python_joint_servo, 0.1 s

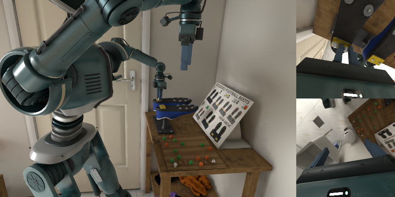R joints 129 2 -97 71 128 -97 69, 413 52 487, 0 0 -100, 0 100 0, 110. L joints 65 116 -91 102 96 -65 -159, 204 608 169, 1 0 -100, 59 -81 0, 17. Torso joints 438. Base. Camera 475 -613 583, -26 91 -32, 96 28 2
right.servo_j([2.246, 0.032, -1.699, 1.242, 2.242, -1.698, 1.209])
right.gripper.move(0.110)
left.servo_j([1.137, 2.018, -1.586, 1.780, 1.679, -1.130, -2.772])
left.gripper.move(0.017)
torso.move(0.438)
base.move(0.000, 0.000, 0.000)

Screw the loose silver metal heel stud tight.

left.servo_j([1.136, 2.018, -1.586, 1.778, 1.680, -1.130, -2.816])
left.gripper.move(0.000)
